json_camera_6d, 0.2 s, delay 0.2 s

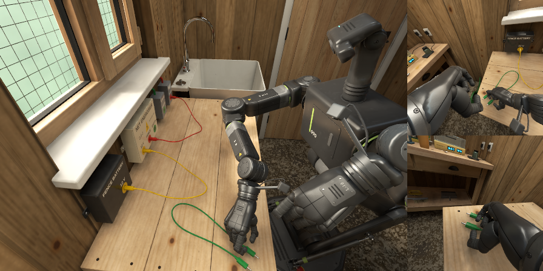R 129 323 602, 20 95 25, -66 32 -68, 13, tips 17 27 106, 17 66 108, 6 44 74, -10 40 66, -22 39 59. L 168 145 427, -20 53 82, 84 -34 42, 13, tips 17 -27 107, 17 -66 107, 7 -43 74, -10 -40 66, -22 -39 59. Base. Camera 641, -1 -79 -62
{"right": {"position": [0.129, 0.323, 0.602], "rotation": [0.723, 0.030, -0.691, -0.662, 0.315, -0.680], "gripper": 0.013, "thumb": [0.017, 0.027, 0.106], "index": [0.017, 0.066, 0.108], "middle": [0.006, 0.044, 0.074], "ring": [-0.010, 0.040, 0.066], "little": [-0.022, 0.039, 0.059]}, "left": {"position": [0.168, 0.145, 0.427], "rotation": [-0.505, -0.776, 0.377, 0.840, -0.341, 0.423], "gripper": 0.013, "thumb": [0.017, -0.027, 0.107], "index": [0.017, -0.066, 0.107], "middle": [0.007, -0.043, 0.074], "ring": [-0.010, -0.040, 0.066], "little": [-0.022, -0.039, 0.059]}, "base": [0.000, 0.000, 0.000]}

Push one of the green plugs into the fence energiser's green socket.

{"right": {"position": [0.132, 0.340, 0.607], "rotation": [0.722, 0.032, -0.691, -0.664, 0.314, -0.679], "gripper": 0.013, "thumb": [0.017, 0.027, 0.106], "index": [0.018, 0.067, 0.108], "middle": [0.006, 0.044, 0.074], "ring": [-0.010, 0.040, 0.066], "little": [-0.021, 0.039, 0.058]}, "left": {"position": [0.168, 0.145, 0.427], "rotation": [-0.505, -0.776, 0.377, 0.840, -0.342, 0.422], "gripper": 0.013, "thumb": [0.018, -0.027, 0.107], "index": [0.017, -0.066, 0.107], "middle": [0.007, -0.044, 0.073], "ring": [-0.010, -0.040, 0.065], "little": [-0.022, -0.040, 0.059]}, "base": [0.000, 0.000, 0.000]}
